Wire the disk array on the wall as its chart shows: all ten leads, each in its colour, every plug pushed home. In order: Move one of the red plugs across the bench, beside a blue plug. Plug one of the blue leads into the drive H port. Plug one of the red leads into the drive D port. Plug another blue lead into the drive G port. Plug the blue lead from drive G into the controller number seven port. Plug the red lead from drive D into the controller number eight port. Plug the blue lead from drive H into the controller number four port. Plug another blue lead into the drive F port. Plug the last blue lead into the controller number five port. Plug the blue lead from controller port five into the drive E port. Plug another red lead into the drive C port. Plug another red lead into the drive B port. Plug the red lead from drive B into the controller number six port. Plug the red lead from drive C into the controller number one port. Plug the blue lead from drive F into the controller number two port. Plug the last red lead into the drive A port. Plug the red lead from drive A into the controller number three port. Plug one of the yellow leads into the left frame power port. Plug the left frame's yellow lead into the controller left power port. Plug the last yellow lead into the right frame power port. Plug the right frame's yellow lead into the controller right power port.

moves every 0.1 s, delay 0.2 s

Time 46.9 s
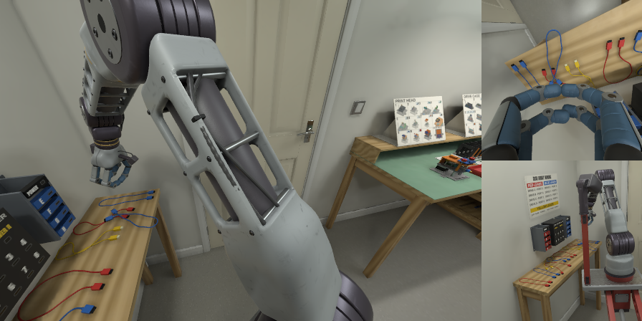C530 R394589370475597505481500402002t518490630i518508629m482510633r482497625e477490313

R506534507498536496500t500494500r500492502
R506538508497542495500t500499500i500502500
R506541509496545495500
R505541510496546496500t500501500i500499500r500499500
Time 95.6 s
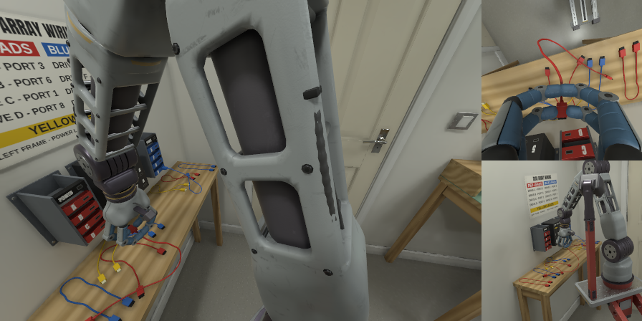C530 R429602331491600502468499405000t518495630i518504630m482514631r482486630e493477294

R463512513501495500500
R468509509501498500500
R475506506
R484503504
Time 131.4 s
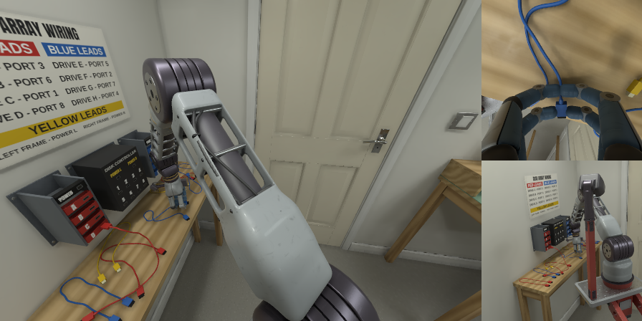C530 R435638393507600502478500598000t518493630i518505629m482513629r482485630e473510338

Rt500523477i500466463
Rt500524476i500464462m500464467r500537466
Rt500524476i500464461m500463467r500538466
R501497500500497500500t500525475i500463460m500463466r500539465
R502492500500492500500m500462465r500539464
R505483499500483500500i500462459m500462463r500539462
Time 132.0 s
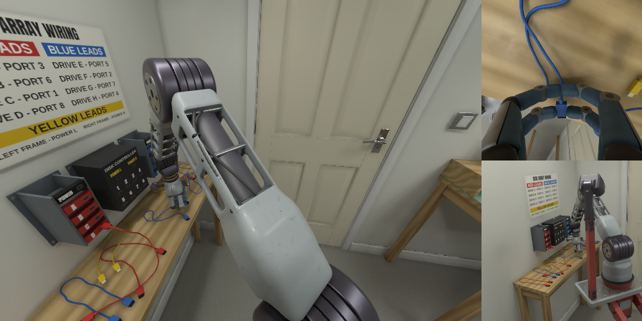C530 R435638392507600502478500598000t518495631i518506631m482513630r482486631e473509338

R509474498500472500500
R513464498500462500500t500526474
R517459497500456500500
R520456498500453500500
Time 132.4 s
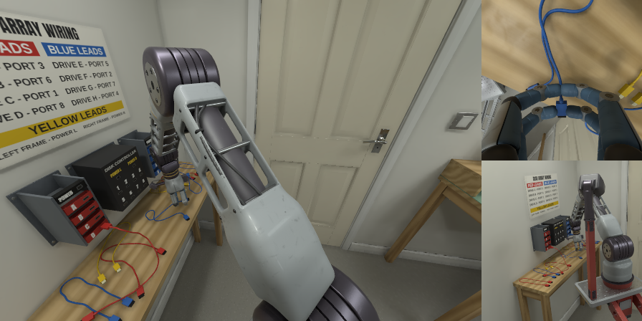C530 R438630392506600504450500586000t519494631i518505631m482513631r482486631e478502334

R521457501500451500500
R521460508500451499500
R519465516500451499500
R513470525500451500500
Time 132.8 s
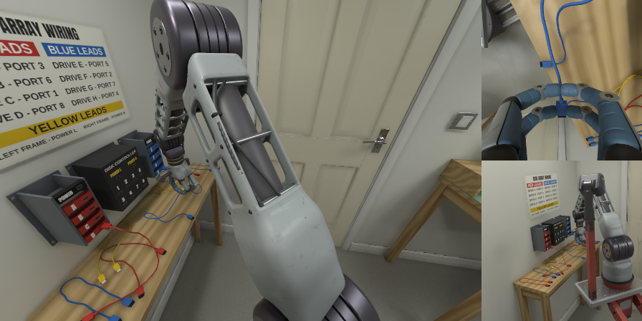C530 R446612392502600507407499536000t519494631i518505631m482513631r482486631e489491326

R506475531500450500500
R495479533500450500500
R484483532500451500500
R473490528500451500500
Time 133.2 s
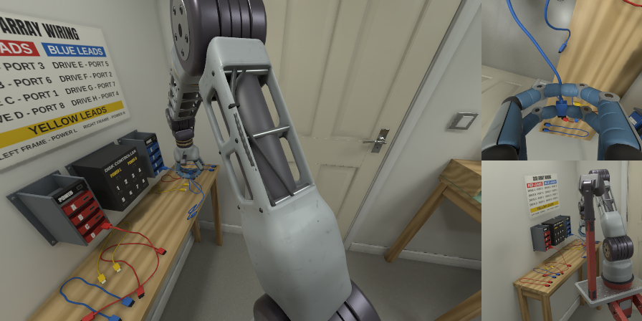C530 R450600403497600507406499467000t519494631i518505631m482513631r482486631e494490329

R467496525501451500500
R463503521501455500500
R461507518500462500500
R463509514500472500500
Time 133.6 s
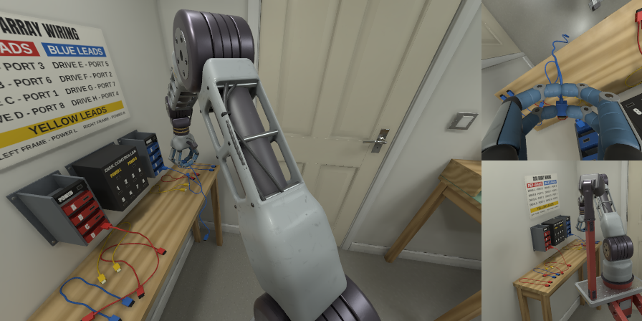C530 R439596414493600503449499414000t519494631i518505631m482513631r482486631e487500337

R468508510500483501500t499526475
R476505505501492501500
R485504504t499525477
R502498500499500499500i500462461
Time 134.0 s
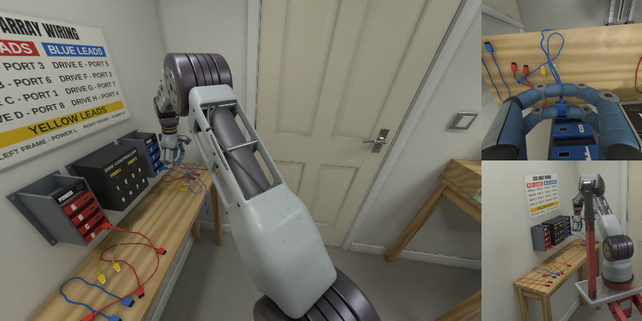C530 R423600419491600501482499402000t518497630i518506630m482513631r482486631e479510343

Rt501524478i500462462m500464464
Rm500464466r500540458
Rm500482492r500530467
Rt501525476i500461460m500503522r500522475
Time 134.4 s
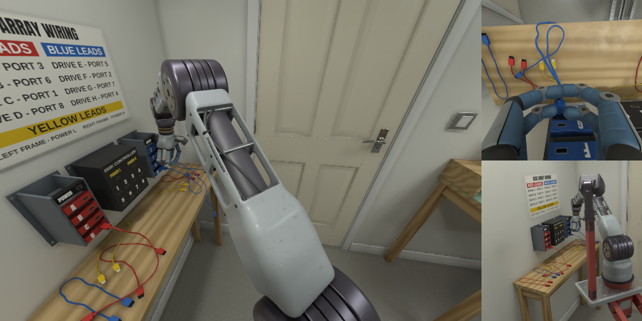C530 R423599419492600500482499402000t517496630i518505630m482487606r482501626e479510343

Rt501526476m500510533r500515487
Rt501527475m500509530r500516484
Rt500527474m500508528r500517480
Ri500461458m500507527r500518477
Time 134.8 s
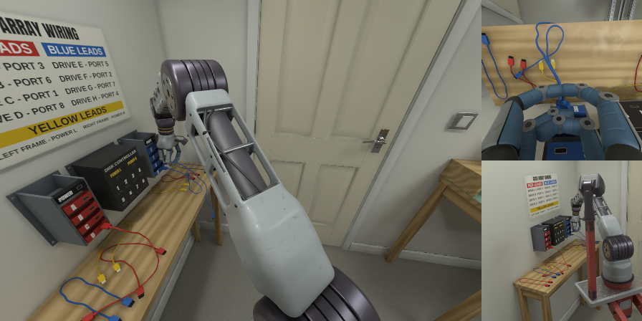C530 R423599419492600500482499402000t519496631i518505631m482478598r482509623e479510343

hold
hold
Rr500518478
hold
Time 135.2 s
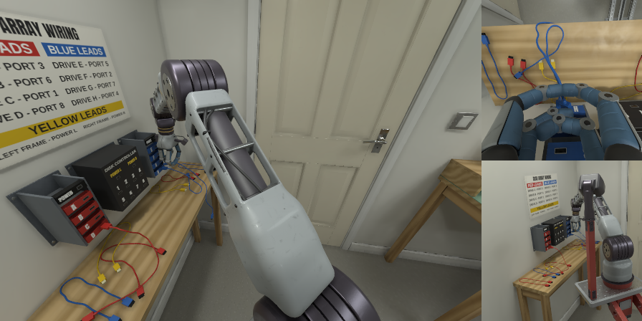C530 R423599419492600500482499402000t518496631i518505631m482478598r482509623e479510343

hold
hold
hold
hold
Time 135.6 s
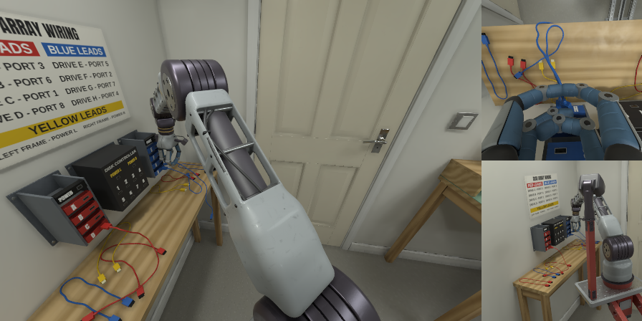C530 R423599419492600500482499402000t518496631i518505631m482478598r482509624e479510343

hold
hold
R503497499500500501500
R506494499
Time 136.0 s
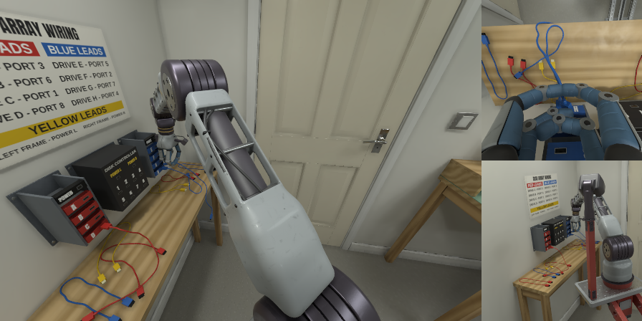C530 R423599419492600500482499402000t518496631i518505631m482478598r482509624e479510343

R512487497501500502500
R517483496501500503500
R522473494502500504500
R522468493502501505500
